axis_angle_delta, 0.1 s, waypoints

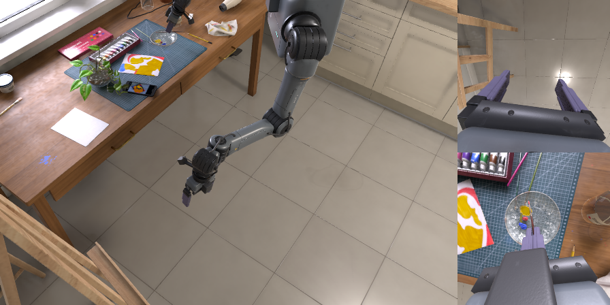R 495 -592 83, 39 -15 -91, -36 -93 0, 4. L 412 459 92, 15 -2 -99, -79 -60 -11, 94. Base. Camera 429 1268 1344, -10 -62 -78, -99 11 3

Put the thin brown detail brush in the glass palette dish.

right position: 0.1 0.1 -1.8; rotation: 0.05 0.34 0.94 0.4; gripper: 0.0
left position: 0.0 0.0 0.0
base: 0.0 0.0 0.0
